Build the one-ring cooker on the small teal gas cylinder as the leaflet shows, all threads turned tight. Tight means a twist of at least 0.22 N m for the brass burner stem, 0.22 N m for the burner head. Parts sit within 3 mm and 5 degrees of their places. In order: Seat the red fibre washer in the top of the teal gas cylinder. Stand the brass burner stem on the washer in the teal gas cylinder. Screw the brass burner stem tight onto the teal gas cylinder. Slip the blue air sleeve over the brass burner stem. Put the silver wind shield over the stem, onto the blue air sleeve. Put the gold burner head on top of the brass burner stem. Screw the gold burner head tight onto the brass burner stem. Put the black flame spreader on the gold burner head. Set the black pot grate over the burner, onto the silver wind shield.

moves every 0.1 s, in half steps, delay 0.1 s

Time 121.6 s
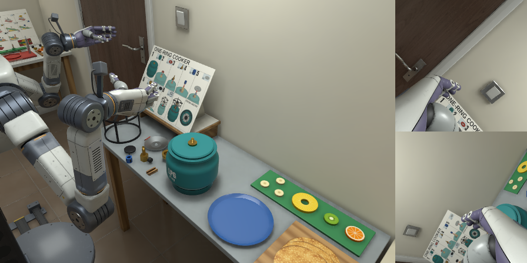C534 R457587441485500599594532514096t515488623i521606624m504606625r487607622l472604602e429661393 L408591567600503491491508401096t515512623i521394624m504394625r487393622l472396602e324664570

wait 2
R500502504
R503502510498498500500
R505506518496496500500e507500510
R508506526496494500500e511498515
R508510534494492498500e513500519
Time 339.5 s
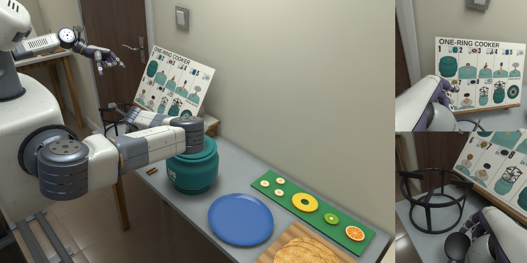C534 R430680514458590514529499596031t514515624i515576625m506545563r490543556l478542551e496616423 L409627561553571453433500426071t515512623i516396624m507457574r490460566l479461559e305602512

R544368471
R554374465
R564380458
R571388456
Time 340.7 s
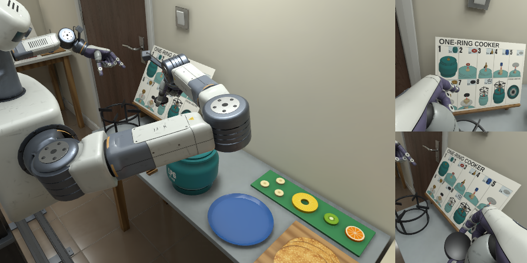C534 R472624488458590513529500596030t514515624i515576625m506545563r490543556l478542551e518583381 L409627561553571453433500426071t515512623i516396624m507457574r490460566l479461559e305602512

R610486429
R602498434
R583512447
R564526460
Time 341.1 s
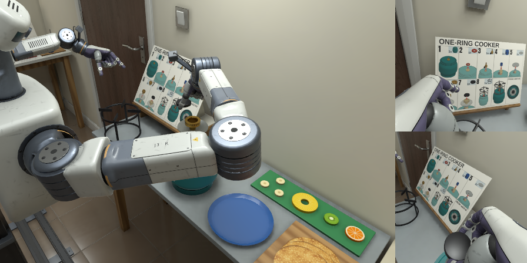C534 R493621475458590513529500596030t515515624i515576625m506545563r490543556l478542551e520587364 L409627561553571453433500426071t515512623i516396624m507457574r490460566l479461559e305602512

R539526476
R519516489
R504504498
hold
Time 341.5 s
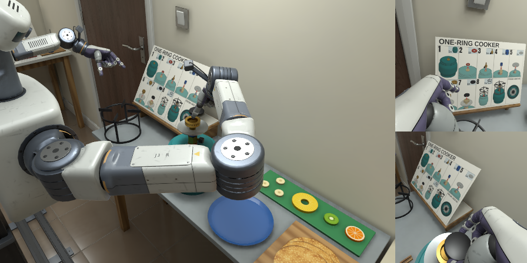C534 R502625469458590513529500596030t515515624i515576625m506545563r490543556l478542551e520591357 L409627561553571453433500426071t515512623i516396624m507457574r490460566l479461559e305602512

hold
hold
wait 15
Rt500509499
hold
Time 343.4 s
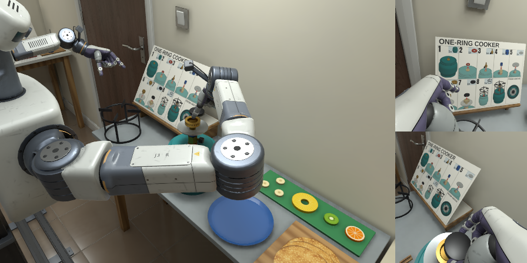C534 R502625469458590513529500596030t515515624i515576625m506545563r490543556l478542551e520591357 L409627561553571453433500426071t515512623i516396624m507457574r490460566l479461559e305602512

hold
hold
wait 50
R486512501
R474524504
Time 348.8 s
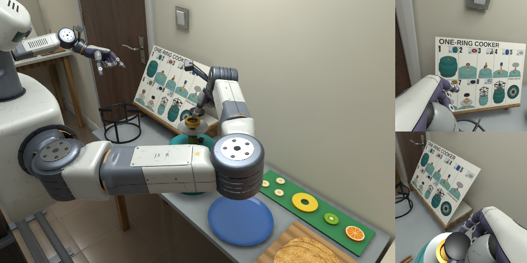C534 R502625469458590513529500596030t515515624i515576625m506545563r490543556l478542551e520591357 L409627561553571453433500426071t515512623i516396624m507457574r490460566l479461559e305602512

R476534503
R488530503e500502502
R498524500
R500516500
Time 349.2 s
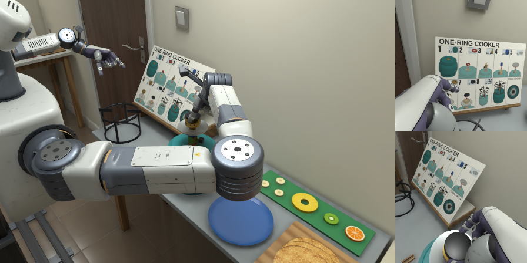C534 R498630470458590512529500596030t515515624i515576625m506545563r490543556l478542551e520592358 L409627561553571453433500426071t515512623i516396624m507457574r490460566l479461559e305602512

R500508500
R500504500
hold
hold
hold
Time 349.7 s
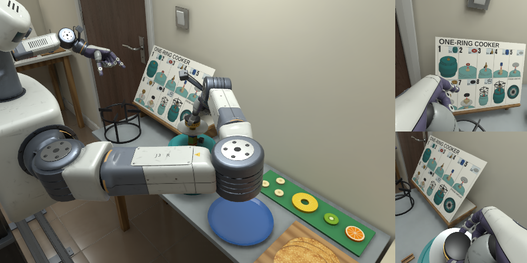C534 R498632470458590513529500596030t515515624i515576625m506545563r490543556l478542551e520592358 L409627561553571453433500426071t515512623i516396624m507457574r490460566l479461559e305602512

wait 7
Rt501506499i501494499
Rt500501500i500499500
Rt500498500i500502500
Rt500496500i500504500
Rt500493500i500507500m500500501r500500501l500500501
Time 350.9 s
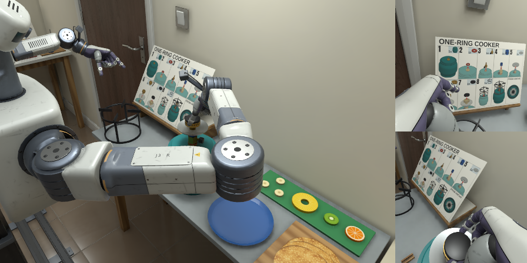C534 R498632470458590513529500596033t515514624i515578625m506545563r490543556l478542551e520592358 L409627561553571453433500426071t515512623i516396624m507457574r490460566l479461559e305602512

Rt500495500i500508500m500499505r500499504l500498504
Ri500505500m500500506r501497505l501497504
Rm500500506r500498506l500499504
Rm500500506r500499503l501500502
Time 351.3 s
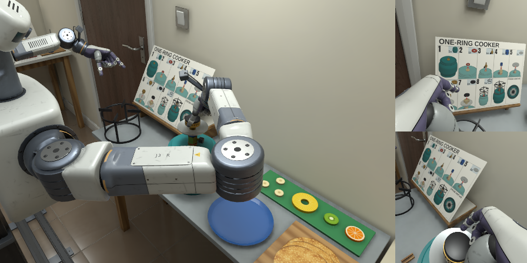C534 R498632470458590513529500596042t515508624i515586625m506544568r490540560l478539554e520592358 L409627561553571453433500426071t515512623i516396624m507457574r490460566l479461559e305602512

Rr500500502l501500502
R500496500r500500502
R502484500m500500501r500500502l500500502
R506468498r500500502l500500502
